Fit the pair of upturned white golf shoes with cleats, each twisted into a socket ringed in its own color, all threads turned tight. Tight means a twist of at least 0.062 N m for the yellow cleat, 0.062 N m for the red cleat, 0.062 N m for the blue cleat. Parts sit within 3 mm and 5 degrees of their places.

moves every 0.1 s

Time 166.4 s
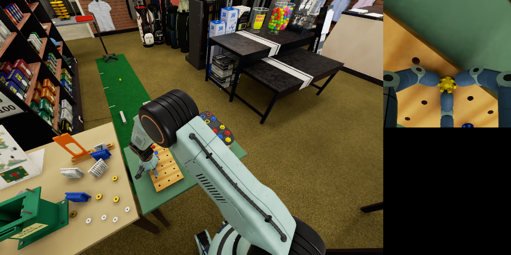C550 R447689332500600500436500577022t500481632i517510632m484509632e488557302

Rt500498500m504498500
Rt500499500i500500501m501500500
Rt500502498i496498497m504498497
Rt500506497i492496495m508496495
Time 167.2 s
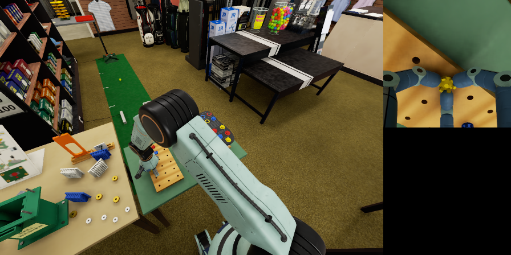C550 R447688332500600500436500577018t500482632i515508631m486508631e488557302

R501483500500496500500
R502475502500493500500
R504465505500492500500
R509457509500491500500
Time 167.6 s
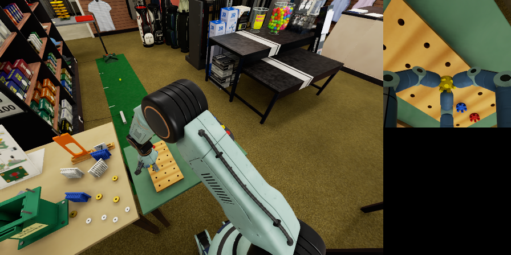C550 R448676333500600501429500570018t500482632i515508631m486508631e492550300

R520454517499491500500
R530456526499491500500
R538465533500491500500
R542474537500491500500
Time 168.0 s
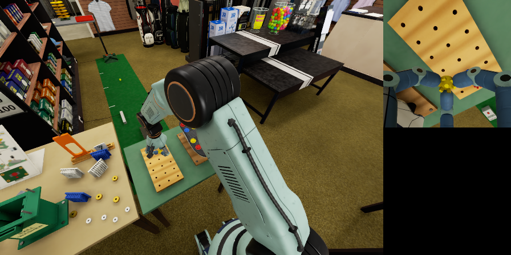C550 R462659345499600500420499559018t500482632i515508631m486508631e504538299

R545481539500491499500
R547485541500491499500
R548490542500491500500
R548493541500491500500
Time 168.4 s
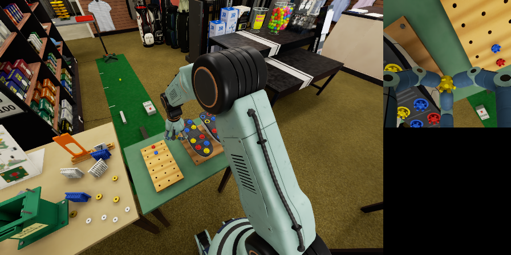C550 R483653363499600500412499548018t500482632i515508631m486508631e516536305

R548495540500491499500
R547497541501492499500
R547499541501492500500
R547500541500491500500
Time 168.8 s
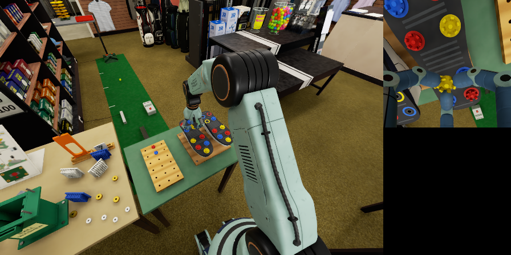C550 R504652381499600500407500536018t500482632i515508631m486508631e525540313

R544501538500491500500
R540502534501491500500
R533503528501491499500
R526503523501491499500i491495495m509496494
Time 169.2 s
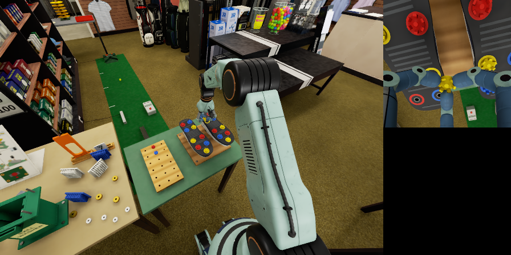C550 R520653395500600500403500523018t500482632i515508631m486508631e533547321

R517503515501491500500
R510502508500492500500
R505500504
hold
